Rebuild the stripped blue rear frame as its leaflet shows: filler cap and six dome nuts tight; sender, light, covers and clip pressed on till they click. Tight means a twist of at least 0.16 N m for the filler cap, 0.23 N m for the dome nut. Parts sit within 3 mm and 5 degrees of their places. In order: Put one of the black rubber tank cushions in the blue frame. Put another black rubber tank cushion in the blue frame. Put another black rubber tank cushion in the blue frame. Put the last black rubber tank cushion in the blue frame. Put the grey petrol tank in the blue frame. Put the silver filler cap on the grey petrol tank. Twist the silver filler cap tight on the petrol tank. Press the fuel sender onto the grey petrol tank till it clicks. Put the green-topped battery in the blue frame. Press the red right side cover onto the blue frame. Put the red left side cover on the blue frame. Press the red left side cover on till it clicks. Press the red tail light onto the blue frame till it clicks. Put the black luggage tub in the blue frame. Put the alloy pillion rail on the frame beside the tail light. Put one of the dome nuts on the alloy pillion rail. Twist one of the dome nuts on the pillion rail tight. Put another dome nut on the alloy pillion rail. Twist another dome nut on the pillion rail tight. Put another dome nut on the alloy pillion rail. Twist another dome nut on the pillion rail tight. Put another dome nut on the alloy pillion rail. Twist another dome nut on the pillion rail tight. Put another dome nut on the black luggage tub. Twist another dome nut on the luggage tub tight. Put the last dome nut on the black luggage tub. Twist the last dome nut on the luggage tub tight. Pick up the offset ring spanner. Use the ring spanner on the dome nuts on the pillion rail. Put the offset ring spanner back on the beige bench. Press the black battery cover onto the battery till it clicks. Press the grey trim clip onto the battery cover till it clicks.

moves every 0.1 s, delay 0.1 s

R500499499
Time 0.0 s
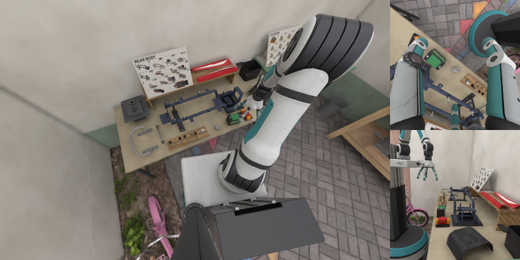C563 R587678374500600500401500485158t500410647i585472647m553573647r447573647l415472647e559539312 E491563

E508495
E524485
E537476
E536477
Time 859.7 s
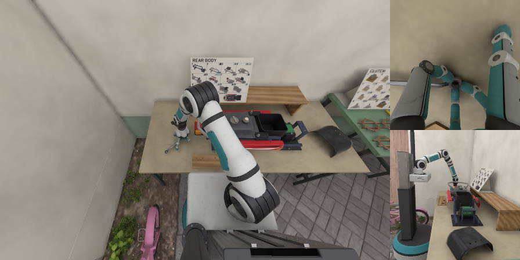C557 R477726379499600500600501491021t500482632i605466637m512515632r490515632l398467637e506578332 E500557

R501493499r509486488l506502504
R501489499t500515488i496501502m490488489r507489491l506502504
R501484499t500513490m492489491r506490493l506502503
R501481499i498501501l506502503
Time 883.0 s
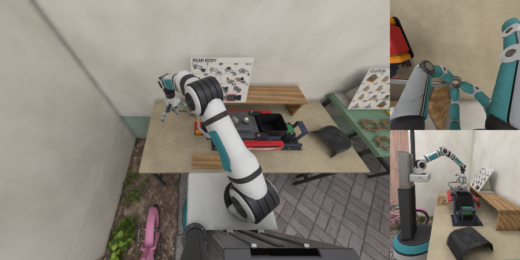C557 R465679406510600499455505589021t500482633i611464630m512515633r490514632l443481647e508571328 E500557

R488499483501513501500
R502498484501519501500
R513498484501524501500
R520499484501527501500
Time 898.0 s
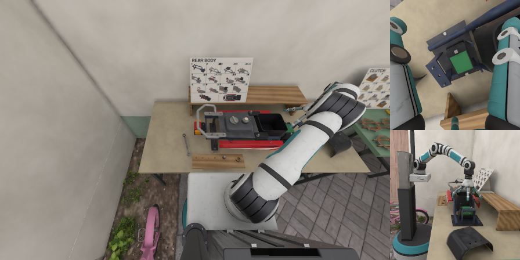C557 R676673379501600499484501599158t500383627i612464630m569596629r431596629l387463629e604576315 E500557

hold
B500496500
R499498499 B500488500
B500479501
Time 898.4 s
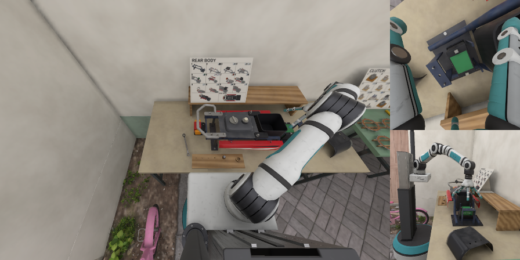C557 R677673379501600499484501599158t500383627i612464630m569596629r431596629l387463629e604576315 E500557

B499471501
B499463501
B499456500
B499449501
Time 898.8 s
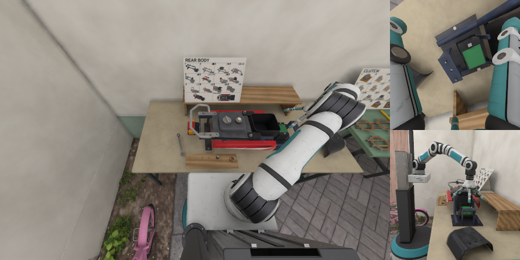C557 R676673379501600499484501599158t500383627i612464630m569596629r431596629l387463629e602576315 E500557

B499444501
B499440501
B498437501
B498434502
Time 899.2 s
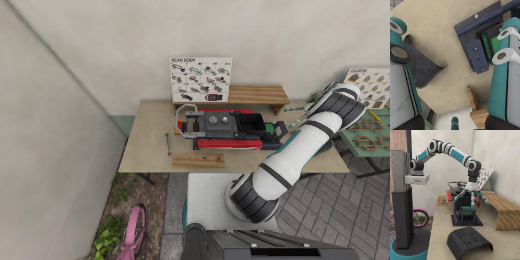C557 R676673379500600499484501599158t500383627i612464630m569596629r431596629l387463629e601576315 E500557

B498433501
B499434501
B499435501
B499437501
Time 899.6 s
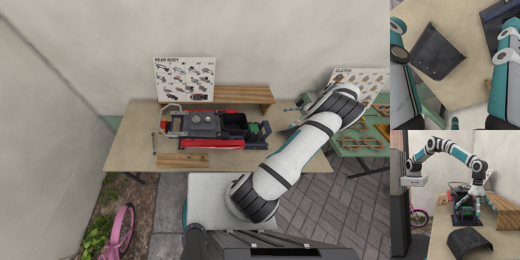C557 R676673379500600499484501599158t500383627i612464630m569596629r431596629l387463629e600576316 E500557

B499441501
B499446501
B499451501
B499457501
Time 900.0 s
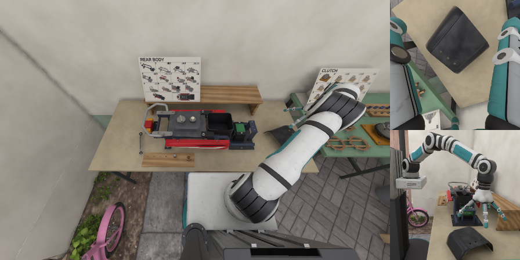C557 R676673379500600499484501599158t500383627i612464630m569596629r431596629l387463629e601576315 E500557

B499465501
B499473501
B499482500
B500490500
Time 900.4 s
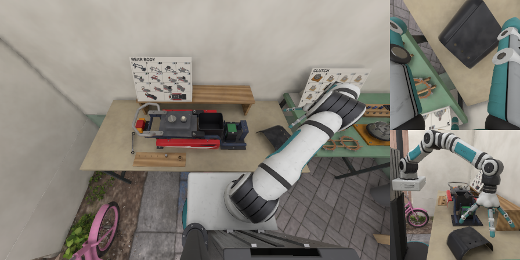C557 R675673379500600499484501599158t500383627i612464630m569596629r431596629l387463629e602576315 E500557

hold
hold
hold
hold
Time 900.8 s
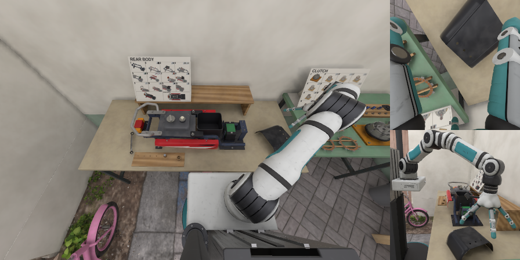C557 R676673379500600499484501599158t500383627i612464630m569596629r431596629l387463629e604576315 E500557

hold
Rt500501501i499500500m499499501r501499501l502500501
Rt500507507i493502505m495494506r504494506l508502506
Rt500517514i484505511m490486512r510486512l517505512
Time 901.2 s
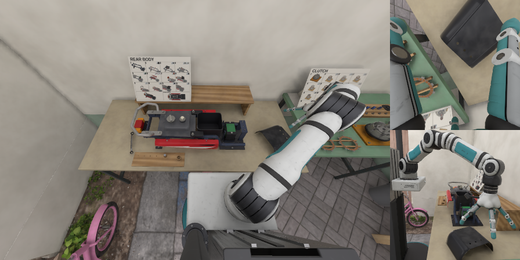C557 R676673379500600499484501599158t500384628i610464632m569595630r431595630l389464630e604576315 E500557

Rt500523516i480506512m486481515r514481515l522507514
Rt500519512i484505508m488483512r512483512l519507512
Rt500511506
Rr504495503l506502503
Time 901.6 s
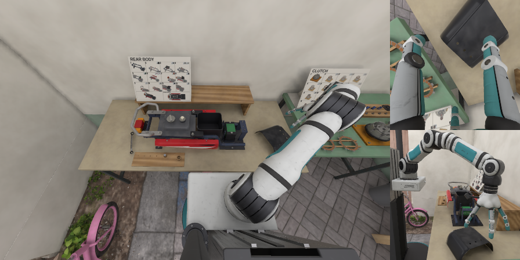C557 R676673379500600499484501599158t500409646i585472648m554575646r445575646l412472646e604576315 E500557

hold
hold
Rt500489494i496501500m498497500r502497500l503501500
Rt500502500i482506505m489485505r511485505l518506505
Rt500509503i482506505m489485505r511485505l518506505
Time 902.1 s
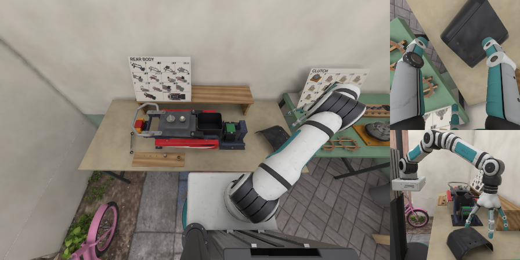C557 R676673379500600499484501599158t500407645i585473647m552572647r448572647l416473647e604576315 E500557

Rt500529509i482506504m489485504r511485504l518506504
Rt500530507i482506502m489484502r511484502l518506502
Rt500530504i482506501m489484501r511484501l518506501
Rt500530501i482506500m489484500r511484500l518506500
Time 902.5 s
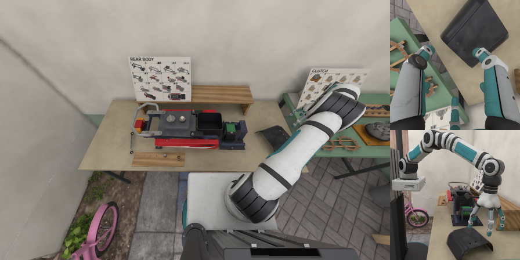C557 R676673379500600499484501599118t500431652i562480652m539553652r461554652l438480652e604576315 E500557

Rt500526498i482506499m489485499r511485499l518506499
Rt500520496i482506498m489485498r511485498l518506498
Rt500514494i482506496m489485496r511485496l518506496
Rt500509495i486504496m491488496r509488496l513504496
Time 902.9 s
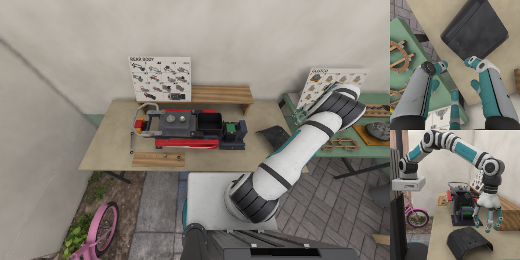C557 R676673379500600499484501599064t500465651i540487651m525534651r475534651l460487652e604576315 E500557

Ri491503496m494492496r506492496l509503496
R496498499t500504499i493502498m495494498r504494498l508502498
R484496501500498500500t500505500i493502499m495494499r505494499l508502499
R469494503500495500500t500505501
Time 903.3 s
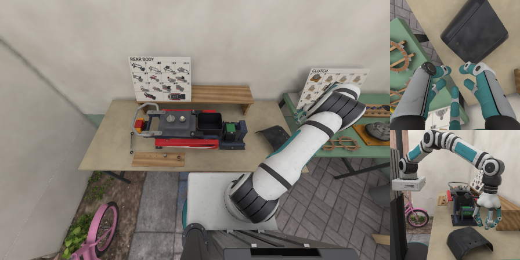C557 R676673379500600499484501599037t500474646i526492647m516522647r484522647l474492647e604576315 E500557

R454492505500493500500t500505500i495502500m497495500r503496500l505502500
R444490506501492500500t500503499i495502498m497496498r503496498l505502498
R439489506501492501500t500509496i487504494m492489494r508489494l513505494
R437489506500492501500t500501499i499500499m499499499r501499499l502501499
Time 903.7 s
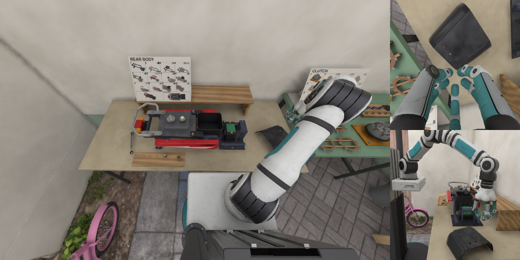C557 R658670381501600499475501597024t500480647i519494647m512516647r488517646l481494647e594564314 E500557

R437490507500491501500t500503498i496501498m497496498r502496498l505501498
R436489507500491501500t500496502i505499503m503504503r497504503l494498503
R436489506500491501500
R437489507500491501500
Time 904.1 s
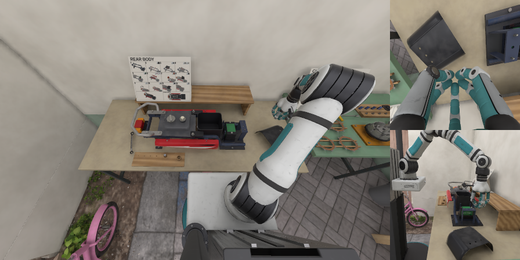C557 R628665385500600500461500592017t500483645i515495645m509513645r490513645l485495645e577550312 E500557

R437490507500491502500
R437490507501491502500
R437490506501491501500
R437490506500491501500
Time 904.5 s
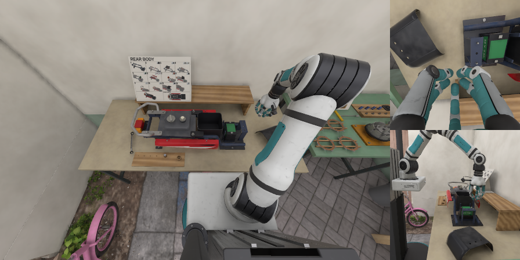C557 R601662389499600501449499586021t500481646i518495646m511515646r489515646l482494647e565544309 E500557

R437492507500491501500
R437495507501491501500
R437497507501491501500
R437498506500491501500
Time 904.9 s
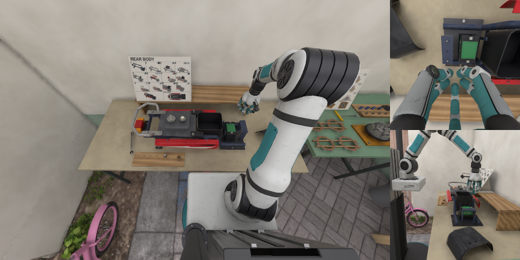C557 R578659392499600501439499579021t500481646i518495646m511515646r489515646l482494647e557541308 E500557

R438498507500491501500
R438499507501491501500
R437500507501491501500
R437500506501490502500
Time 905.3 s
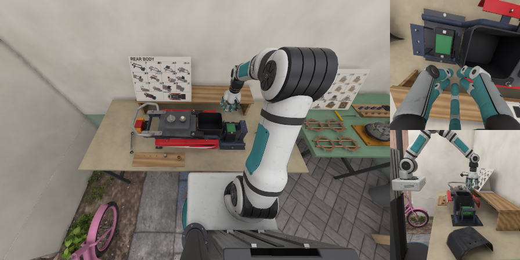C557 R551659395499600501429498571021t500481646i518495646m511515646r489515646l482494647e548541309 E500557

R437501506501490502500
R438501507501491501500
R438502507501491501500
R438502507501491501500
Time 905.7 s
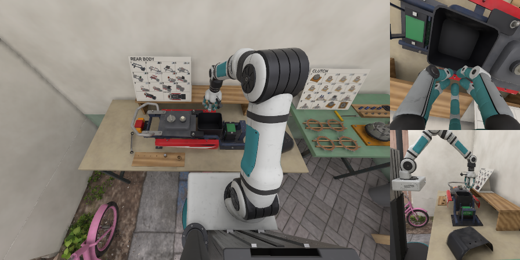C557 R524659399498600502420497560021t500481646i518495646m511515646r489515646l482494647e538543312 E500557

R438503506501491501500
R438503507501491501500
R438502507501491501500
R438502507501491501500
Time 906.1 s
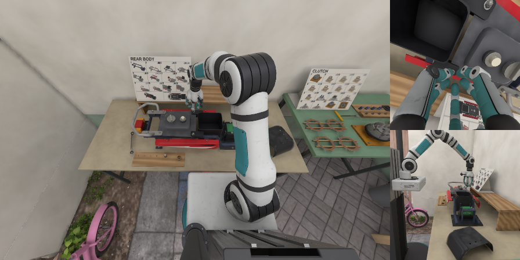C557 R497661402497600502413496549021t500481646i518495646m511515646r489515646l482494647e528548316 E500557

R438502506501491501500
R438502506501491501500
R438503507501491501500
R441504507501491501500
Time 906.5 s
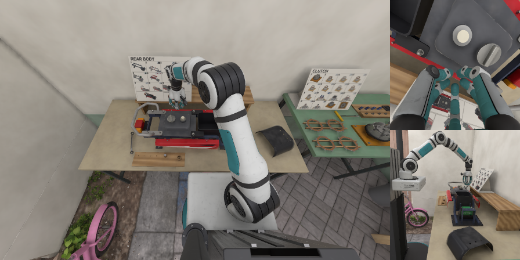C557 R470662406497600503407496536021t500481646i518495646m511515646r489515646l482494647e515558321 E500557

R450507505501493501500
R461510503501494501500
R475514502501496501500
R487517501
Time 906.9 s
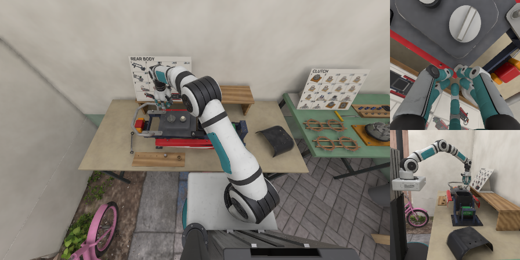C557 R448666408496600503403495526021t500481646i518495646m511515646r489515646l482494647e504571326 E500557

R496517500
R500514499
R501507499
hold
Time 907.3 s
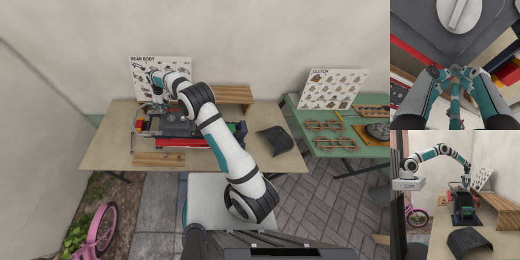C557 R444673409496600503403495524021t500481646i518495646m511515646r489515646l482494647e502576328 E500557

R501499499
hold
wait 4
R503498498
hold
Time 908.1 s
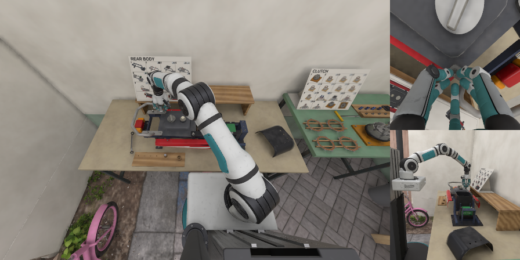C557 R444674409495600504403495524021t500481646i518495646m511515646r489515646l482494647e502576328 E500557

hold
hold
R501503500t500502500i499500500m500499500r501499500l501500500
R501507500500499501500t500503499i496501498m498497498r502497498l504501498
R502509499t500501500i499500500m500499500r500499500l501500500
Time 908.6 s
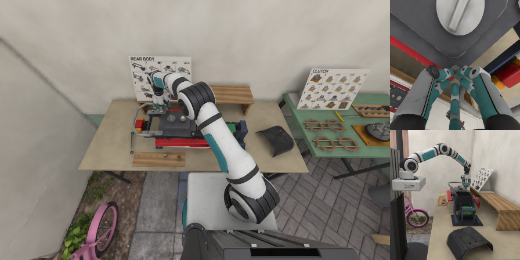C557 R444674409495600504403495524021t500481646i518495646m511515646r489515646l482494647e502576328 E500557

R502508499500500500500t500502499i497501499m498497499r502497499l504501499
R501506499t500505497i493502496m495494496r505494496l507503496
R500504499t500500501i501500501m500501501r500501501l499500501
R501501499i503499502m502503502
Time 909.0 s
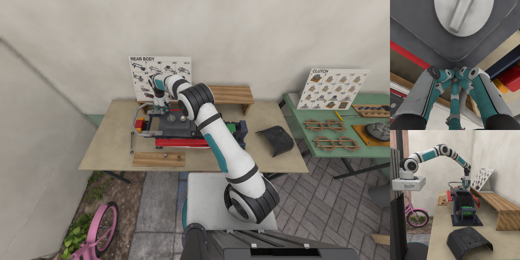C557 R444678409495600503403494524013t500485645i514496645m508511645r492511645l487495645e501578329 E500557

Rt500497502i505499503m503505503r497504503
Ri502499501m501502501
hold
Rt500502500i498500500m499498500r501498500l502501500
Rt500505500i495502500m497496500r503496500l505502500
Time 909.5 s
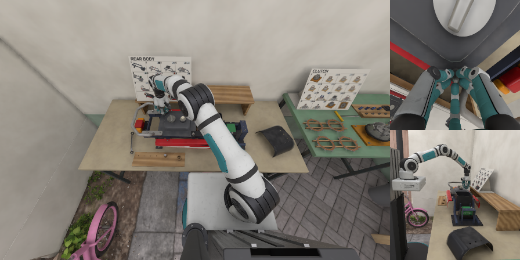C557 R444679409495600503403494524019t500483647i517495647m510514647r490514647l483495647e501578329 E500557

Rt500505500m497495500r503495500l505502500
Rt500505500i495502500m497495500r504495500l506502500
Rt500505499i494502499m499499499r501499499l506502499
Rt500502499i497501498m497497498r503497498l503501498
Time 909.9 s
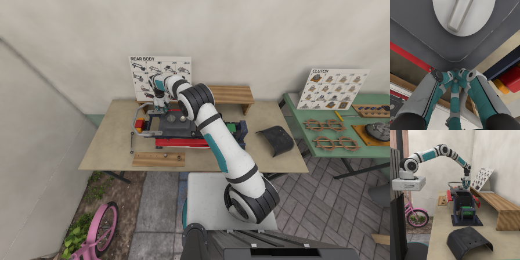C557 R444679409495600503403494524011t500488647i513496648m509511648r492511648l488496648e501578329 E500557

Rt500505496i492502494m494492494r506492494l508502494
Rt500508495i488504492m491488492r509488492l512504492
Rt500509494i486505491m490486490r510486490l514505491
R501498499
Rr511487490
R501499499l513507491
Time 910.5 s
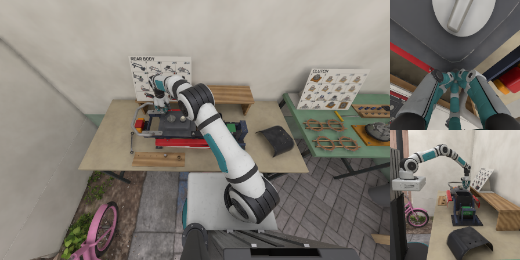C557 R444679409495600503403494524008t500490646i511497646m508510647r492510647l490495646e501578329 E500557

Ri486504491m489487490l513508491
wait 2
R501501499t500516490i477507483m484479482r518479481l522511483
R501503499t500525482i466511471m477471469r524471468l532514470
R501505499t500526481i465511469m476469467r525469466l534515468
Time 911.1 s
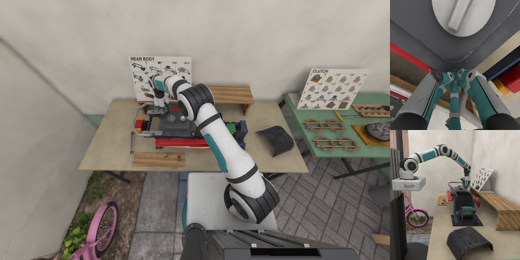C557 R444679409495600503403494524003t500493644i508497645m507508646r492506645l493497645e501578329 E500557

R501506500m478471468r524472468l532512469
R501506500500503500500
R501506500499506500500i467511470r525474468
R500506500499510500500m477471468r527477470l532513469
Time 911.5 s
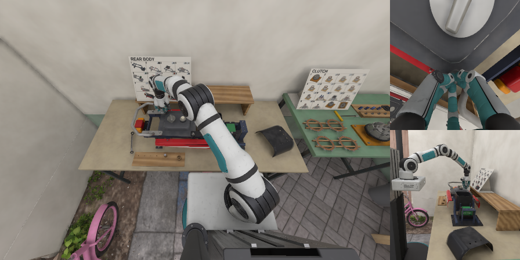C557 R444679410494600504404494527004t500492644i508497645m507508645r490503645l493496645e501579330 E500557

R500506500499514500500
R500506499499516500500t500524481i467511469r529478469
R501506500499516500500
R500507499499516500500m474473468
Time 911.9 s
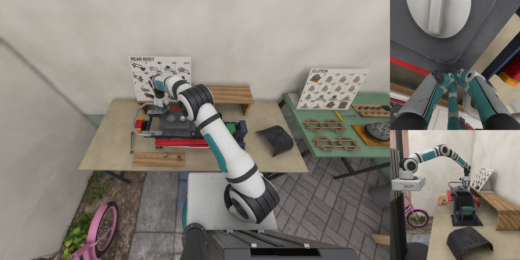C557 R444679410495600503411494545005t500492645i509495645m510507646r490505645l492497645e501579330 E500557

R500507499499517501500i467513469m472473468l533511469
R500507499499517501500m471474468l534509469
R500507499499515500500m473473468r524472468l533510469
R500507499499509500500
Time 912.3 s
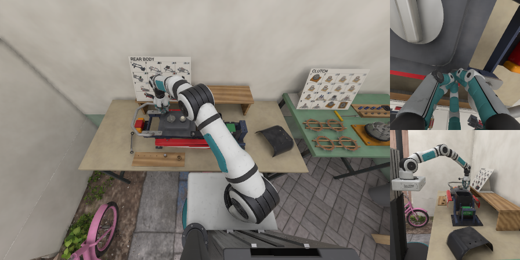C557 R444679410494600503426493567005t500492645i508493645m513504645r493507646l492498645e501579330 E500557

R500506499500504500500
hold
Rm471482472l530510471
R497506499500499500500t500518487i474512479m479483479r518477478l524508480
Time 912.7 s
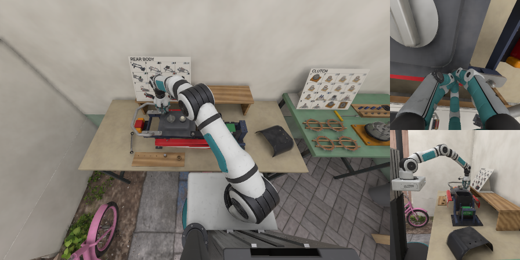C557 R444679410494600504428493569005t500492644i507492644m514497643r494507645l495498643e501578330 E500557

R497505498500495499500t500507496i490505494m491494494r506491494l509503494
R497503498500491499500t500500499i500501500m499500500r499499500l499500500
R497501498500490500500t500499500r499499500
R498499498501491500500t500496501i502502500m501504501r498503501l496499501
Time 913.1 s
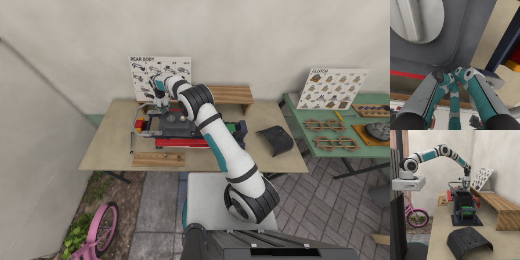C557 R444679410495600503422494562005t500492644i508489645m514498643r493507645l495498643e501579329 E500557

R501499499500500500500t500499501i500503500m499503500r500501500l498500501
R502499499t500501500i498504500m498502500l499500500
Rt500501500i499504500m498501500l499500500
Rm497501500l499501500
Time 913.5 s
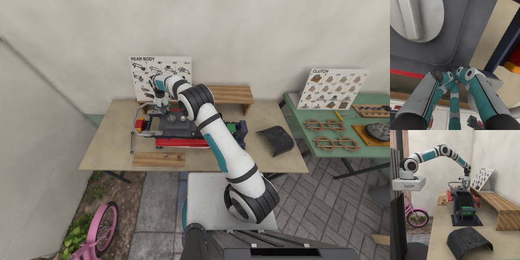C557 R445679409495600503422494562010t500490645i511491646m515503645r492510646l491497644e501578329 E500557

Rt500499500i500503499m496501500
Rt500497500i501502500m498503500r500501500l498500501
Rt500494500i505500500m500506500r498504500l494499501
R501498499t500493500i508500500m500509501r497505500l493498501
Ri507500500m498508501l494498501
